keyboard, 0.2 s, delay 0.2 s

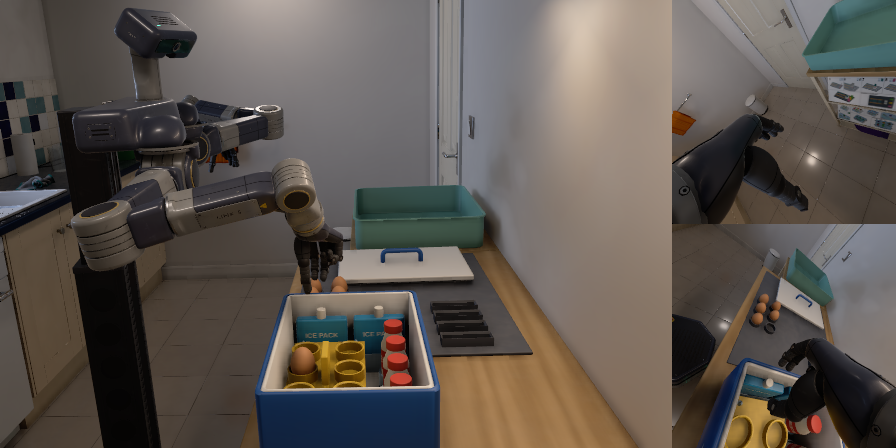R -60 401 1060, 0 100 0, 29 0 96, 52, tips 15 14 125, 24 80 125, 7 80 126, -10 40 66, -21 39 59. L -403 339 2037, 0 100 0, -59 0 -81, 96, tips 15 12 123, 21 -106 124, 4 -106 125, -13 -107 122, -28 -104 102. Base. Camera 612, -1 27 96, 100 4 0

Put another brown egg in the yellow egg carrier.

R> d5 f8 w47 e1
